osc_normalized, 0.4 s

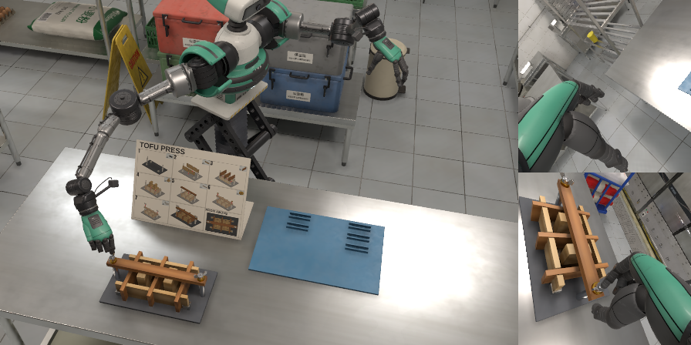R 96 -819 946, 0 1 -100, 93 -38 -1, 15, tips 15 25 124, 15 68 125, 6 43 74, -10 40 66, -21 39 60. L 574 90 1275, 0 0 -100, -100 0 0, 96, tips 15 12 123, 21 -106 124, 4 -106 125, -13 -107 122, -28 -104 102. Base. Camera 1112 -1460 2330, -41 60 -69, 82 57 1

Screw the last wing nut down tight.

[0.114, -0.076, -0.038, -0.002, 0.000, 0.104, 0.92, 0.002, 0.023, -0.004, 0.004, -0.015, -0.001, 0.001, 0.002, -0.006, -0.003, -0.001, -0.006, 0.002, -0.001, -0.006, 0.000, 0.000, 0.000, 0.000, 0.000, 0.000, -1.00, 0.000, 0.000, 0.000, 0.000, 0.000, 0.000, 0.000, 0.000, 0.000, 0.000, 0.000, 0.000, 0.000, 0.000, 0.000, 0.000, 0.000, 0.000]
